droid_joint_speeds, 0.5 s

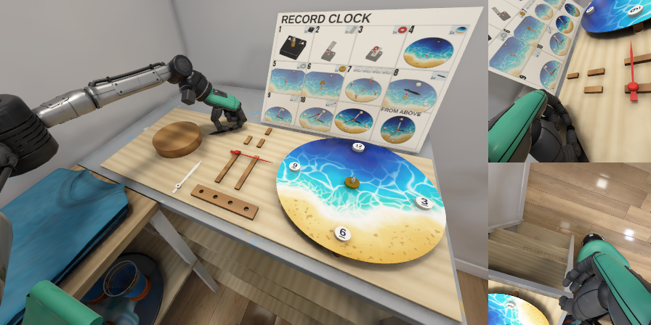R joints 127 124 -94 132 -66 91 -51, 338 -346 117, 40 82 -40, -17 -37 -92, 14, tips 15 32 125, 21 62 126, 4 62 126, -12 61 122, -28 64 109. L joints 104 58 -94 75 118 -58 -49, 629 293 9, 1 0 -100, -55 83 0, 2, tips 18 -33 107, 18 -57 108, 6 -43 66, -10 -41 59, -22 -40 54. Torso joints 150. Base. Head 23 32. Camera 191 35 369, 62 33 -71, 38 -92 -10

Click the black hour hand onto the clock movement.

[-0.01, 0.00, -0.02, 0.00, -0.01, -0.01, -0.01, 0.85, 0.000, 0.000, 0.000, 0.000, 0.000, 0.000, 0.000, 0.000, 0.000, 0.000, 0.000, 0.000, 0.000, 0.000, 0.000, 0.32, 0.11, -0.09, 0.37, -0.28, 0.03, 0.75, 0.99, 0.000, 0.000, 0.000, 0.000, 0.000, 0.000, 0.000, -0.002, -0.001, 0.000, 0.000, 0.000, -0.001, -0.002, -0.001, 0.004, 0.000, 0.000, 0.000, 0.00, 0.00]
